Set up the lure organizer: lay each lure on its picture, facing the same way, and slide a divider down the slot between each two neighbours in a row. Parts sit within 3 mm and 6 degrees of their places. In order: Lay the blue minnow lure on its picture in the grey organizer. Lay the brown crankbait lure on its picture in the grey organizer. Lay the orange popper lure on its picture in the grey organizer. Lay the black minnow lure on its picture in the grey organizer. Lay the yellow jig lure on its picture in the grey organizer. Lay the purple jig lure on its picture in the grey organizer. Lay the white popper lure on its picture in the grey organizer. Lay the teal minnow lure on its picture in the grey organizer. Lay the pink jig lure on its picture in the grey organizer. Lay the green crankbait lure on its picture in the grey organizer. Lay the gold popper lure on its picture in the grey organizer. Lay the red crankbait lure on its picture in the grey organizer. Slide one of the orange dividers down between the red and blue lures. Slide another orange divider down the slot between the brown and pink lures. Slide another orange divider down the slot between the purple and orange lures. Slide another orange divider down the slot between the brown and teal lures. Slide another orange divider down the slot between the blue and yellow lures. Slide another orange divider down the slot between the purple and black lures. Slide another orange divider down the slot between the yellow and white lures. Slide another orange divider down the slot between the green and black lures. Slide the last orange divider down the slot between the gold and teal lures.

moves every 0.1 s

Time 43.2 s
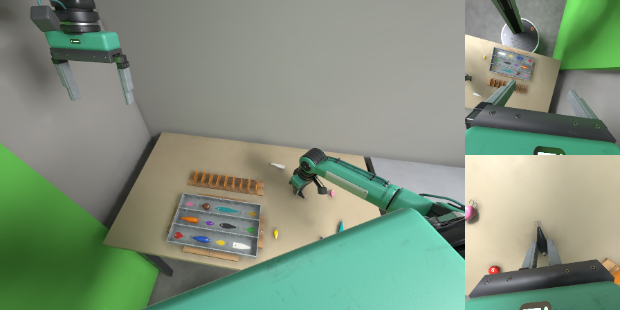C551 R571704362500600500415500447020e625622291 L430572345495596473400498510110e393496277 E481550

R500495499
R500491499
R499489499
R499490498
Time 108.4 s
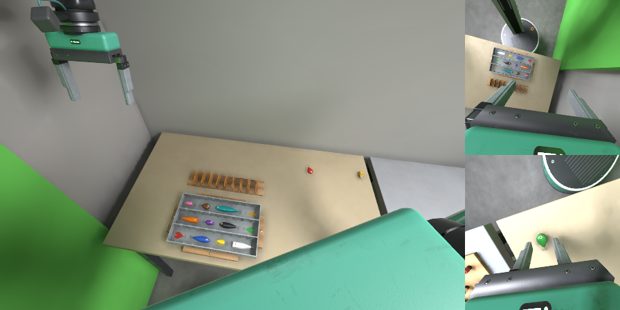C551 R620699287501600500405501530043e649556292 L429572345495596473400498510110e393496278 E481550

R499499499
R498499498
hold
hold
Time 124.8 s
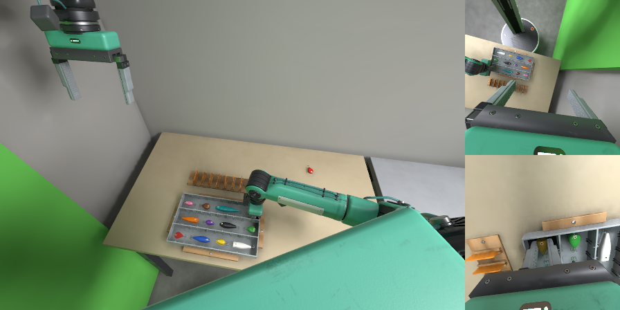C551 R522702337501600499484499401020e605634299 L430572345495596473400498510110e394496277 E481550

R500503498501500501500
hold
R500500499500500500506
hold
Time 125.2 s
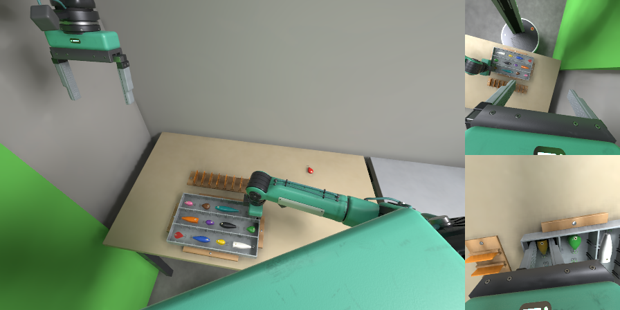C551 R522703337501600500484500401026e605634298 L430572345495596473400498510110e394496278 E481550

hold
R499494499
R500487499
R501480500501499500500
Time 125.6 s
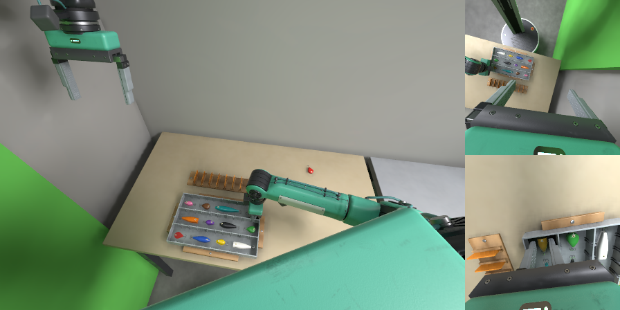C551 R522700337501600500485500401026e605634299 L430572345495596473400498510110e394496277 E481550

R503477501501497500500
R509481506500492500500
R518488513500486500500
R530494522500476500500
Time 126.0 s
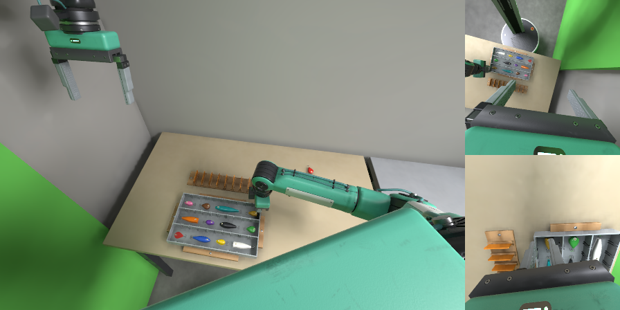C551 R527693341501600500501500400026e610629302 L430572345495596473400498510110e394496278 E481550

R540498529500468500517
R547499535500462500500
R551499537499458500500
R552499538500457500500
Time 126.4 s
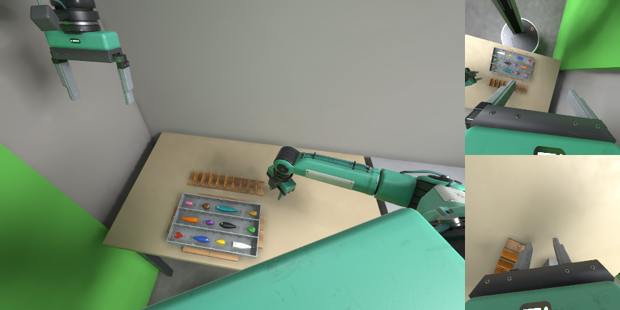C551 R548693356500600499555499417043e621615306 L430572345495596473400498510110e394496277 E481550

R553499538500457500500
R553498538500457500500
R552498539500457500500
R552500539500456500500
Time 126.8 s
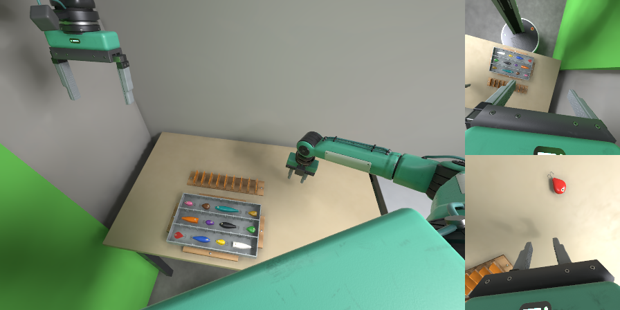C551 R571693373500600499594499465043e627604308 L430572345495596473400498510110e393496277 E481550

R550502537501458500500
R545506532501463500500
R535510525501470500500
R524510517501478500500
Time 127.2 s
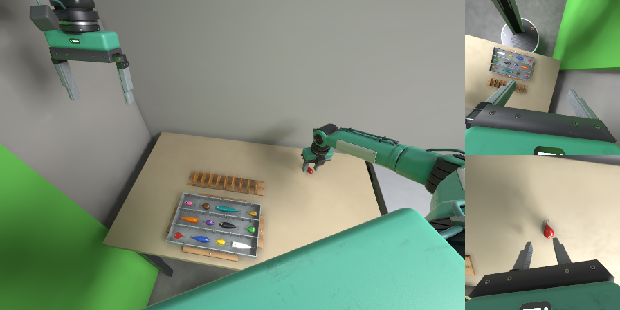C551 R589697386500600500599500515043e627601310 L430572345495596473401498510110e393496277 E481550

R514508509501487499500
R505505503500494499500
R501502500
hold
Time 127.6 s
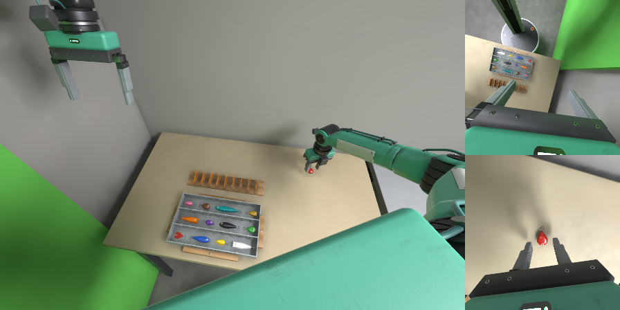C551 R592699388501600499597499523043e625603312 L430572345495596473400498510110e393496277 E481550

R500499499
hold
hold
R499502499501503500500
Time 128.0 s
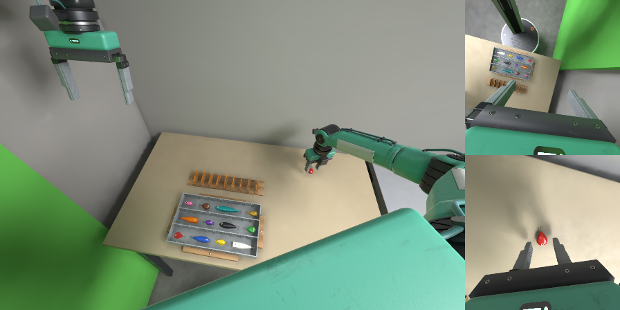C551 R592699388501600500597499522043e625603312 L430572345495596473400498510110e393496277 E481550

R499506499501505500500
R499509499501505500500
R500509499
R500506499
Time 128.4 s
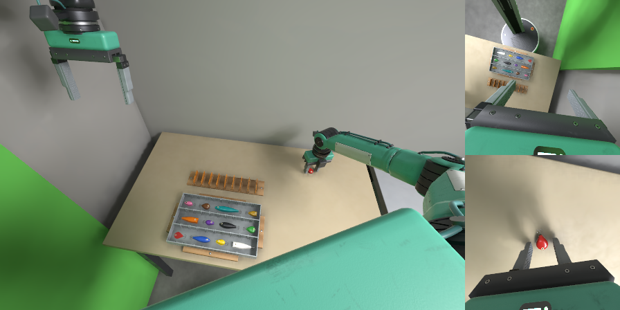C551 R592703388501600500599499517043e624605312 L430572345495596473400498510110e393496277 E481550

R499503499
hold
hold
R500499499500501500479
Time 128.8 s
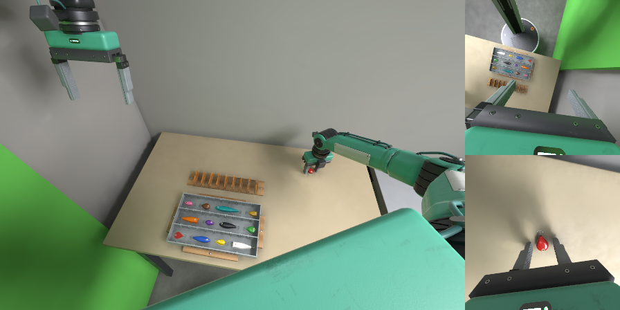C551 R592704388501600500599499517038e623605312 L430572345495596473400498510110e393496277 E481550

hold
hold
hold
R500497498
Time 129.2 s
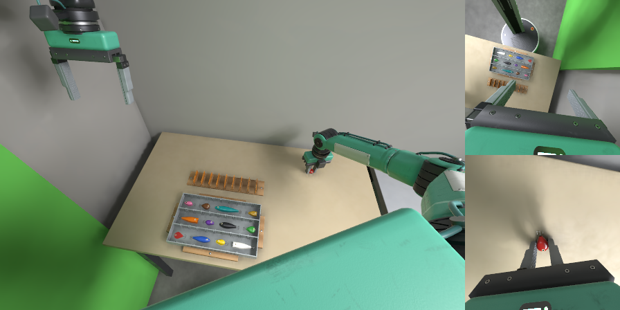C551 R592704388501600500599499516024e623605312 L430572345495596473400498510110e393496277 E481550

R500494498
R499491499
R499489499
R499490499
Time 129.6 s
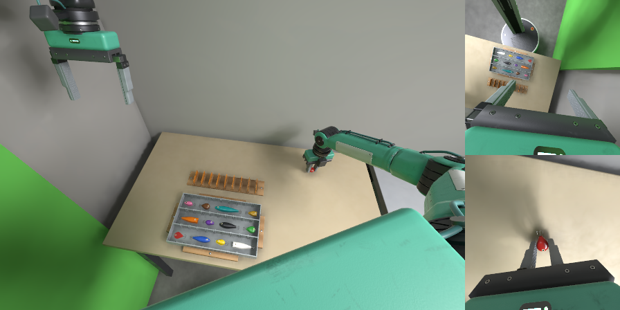C551 R592701388501600500599499516024e624604311 L430572345495596473400498510110e393496277 E481550

R500493499
R500496499
hold
R499498498
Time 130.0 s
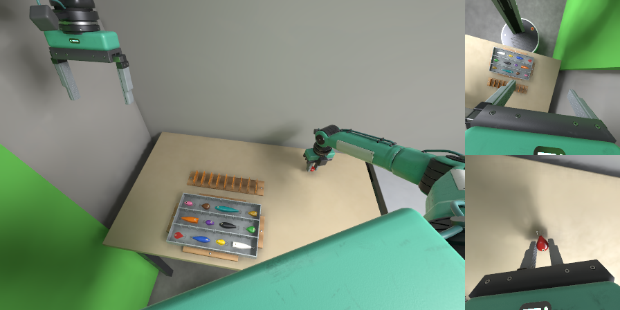C551 R592700388501600500599499516024e625603311 L430572345495596473400498510110e393496277 E481550

hold
hold
R498493498
R494487496500502500500
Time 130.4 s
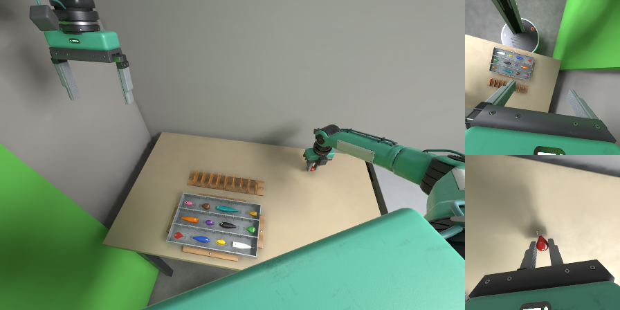C551 R591698388501600500599499516024e625603311 L430572345495596473400498510110e393496277 E481550

R484482491501506500500
R473482485500510500500
R461486479500514500500
R452492475500518500500
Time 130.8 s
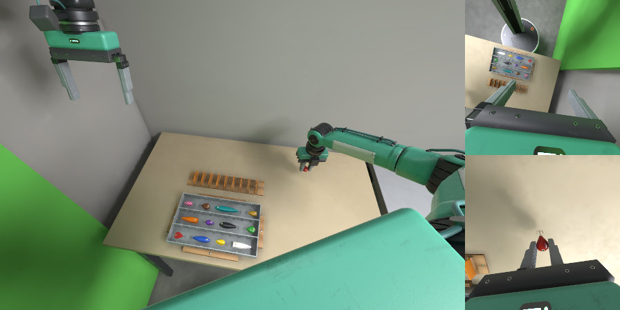C551 R578692382501600501600499499024e627601310 L430572345495596473400498510110e393496277 E481550

R445497471500521500500
R443498470500522500500
R442499469500522500500
R442499469499522500500
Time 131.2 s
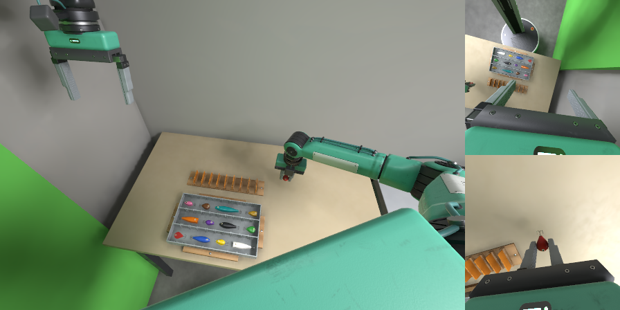C551 R554692369501600501594499467024e622608311 L430572345495596473400498510110e393496277 E481550

R441499469499523500500
R442499470500522500500
R442499469500522501500
R442499469500522501500
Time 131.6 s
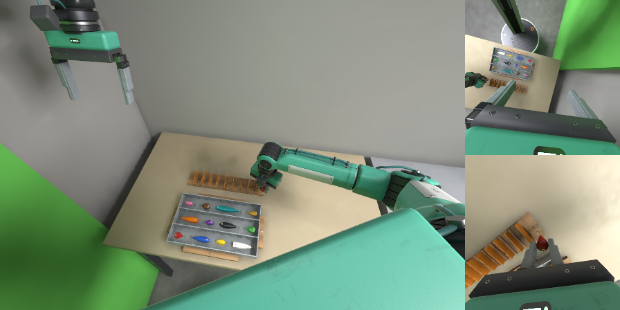C551 R529692357501600500579499438024e610619312 L430572345495596473400498510110e394496277 E481550

R443499470500522500500
R442499469500523500500
R442499469500523500500
R441499469500522500500
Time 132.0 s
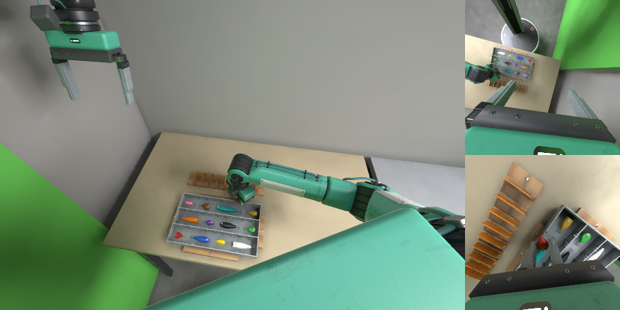C551 R504692344501600500554499416024e593631312 L430572345495596473400498510110e394496277 E481550

R442499470500522500500
R443499470500522500500
R443499469500522500500
R443499469500522500500
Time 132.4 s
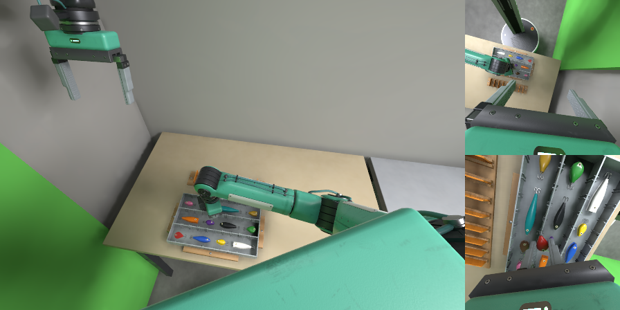C551 R480692332501600499524499403024e571641308 L430572345495596473400498510110e394496277 E481550

R443499470500522500500
R444499471501522500500
R450499474501520500500
R456500476500517500500
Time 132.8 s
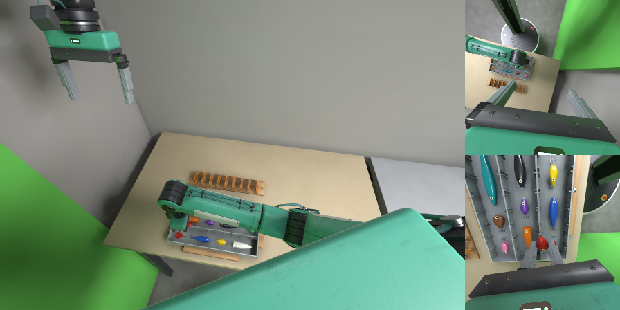C551 R455692320502600500491500400024e544647299 L430572345495596473400498510110e394496278 E481550

R470506483500512501500
R481511489500508501500
R492515495
R498517498
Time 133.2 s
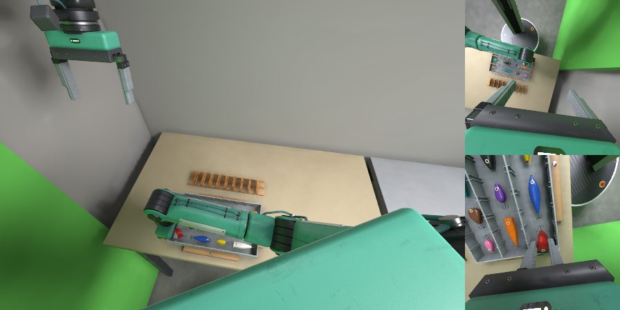C551 R449698317501600499484500401024e539648296 L430572345495596473400498510110e394496278 E481550

R501515499
R501511499
R501507499
R501503499
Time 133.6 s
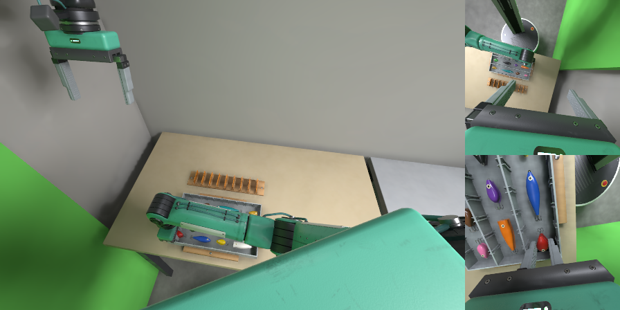C551 R449702317501600500484500401024e539648295 L430572345495596473400498510110e394496278 E481550

hold
hold
hold
hold
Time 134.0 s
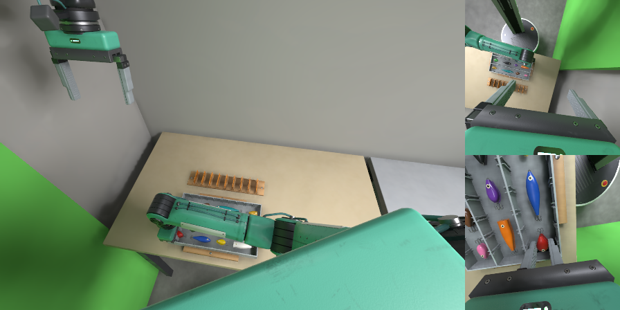C551 R449702317501600500484500401024e539648295 L430572345495596473400498510110e394496278 E481550

hold
R501499500
hold
hold
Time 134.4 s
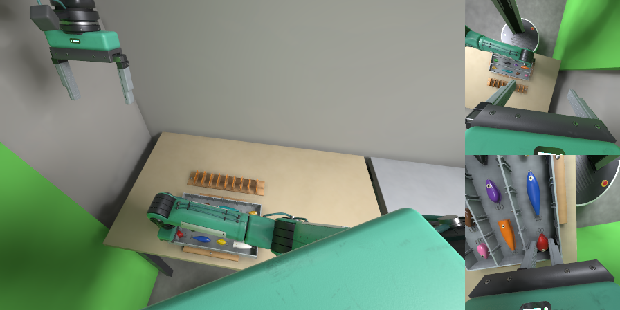C551 R449702317501600499484500401024e539648295 L430572345495596473400498510110e394496278 E481550

hold
hold
hold
hold
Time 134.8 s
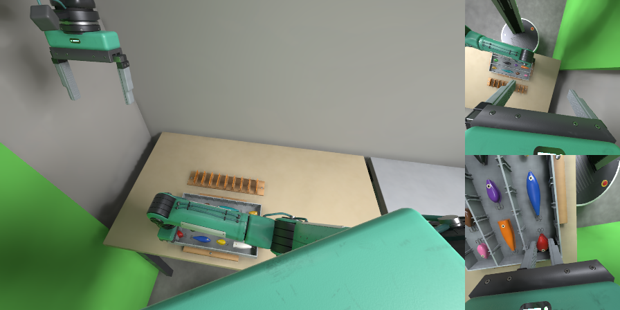C551 R449702317501600499484500401024e539648295 L430572345495596473400498510110e394496278 E481550

R502501499
R502503498
hold
R501501499501501500506
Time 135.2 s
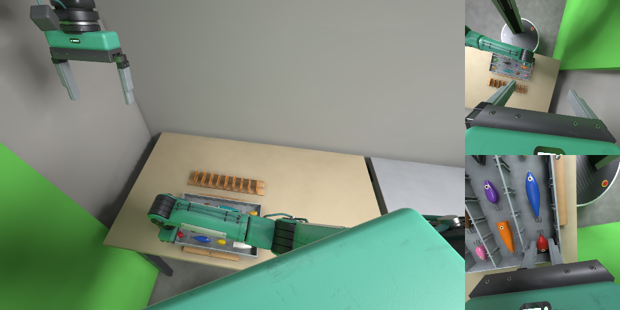C551 R450703317501600500484500401024e539648294 L430572345495596473400498510110e394496278 E481550

hold
R500499499500500500500
hold
R501498500
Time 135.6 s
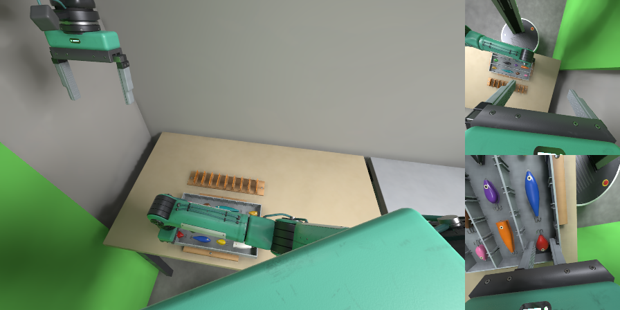C551 R449703317501600500484500401030e539648294 L430572345495596473400498510110e394496278 E481550

R501493499
R501487499
R501480500
R502478502500502500500
